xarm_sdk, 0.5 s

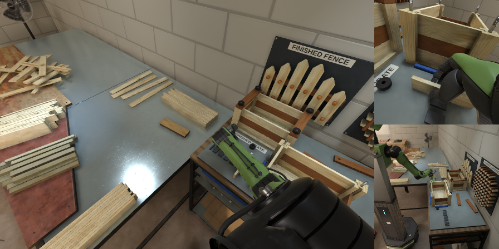R 321 -533 892, 8 -37 -93, -98 -21 0, 14, tips 15 32 124, 24 61 125, 6 62 125, -10 40 66. Base. Head -35 47. Camera 115 -46 1632, 56 -39 -73, -58 -82 0
arm.set_servo_cartesian([321.1, -532.8, 891.8, 179.9, -22.3, -77.6])
arm.set_gripper_position(126)
arm.move_thumb(15.2, 32.2, 123.9)
arm.move_index(23.7, 61.1, 125.3)
arm.move_middle(6.1, 61.8, 125.0)
arm.move_ring(-9.9, 40.2, 66.4)
base.move(0.0, 0.0, 0.0)
head.move(-35.2, 46.9)

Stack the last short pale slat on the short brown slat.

arm.set_servo_cartesian([321.3, -532.7, 892.0, 180.0, -22.3, -77.6])
arm.set_gripper_position(27)
arm.move_thumb(15.3, 35.5, 124.1)
arm.move_index(23.8, 55.3, 125.0)
arm.move_middle(6.1, 54.0, 125.0)
arm.move_ring(-10.1, 40.3, 66.9)
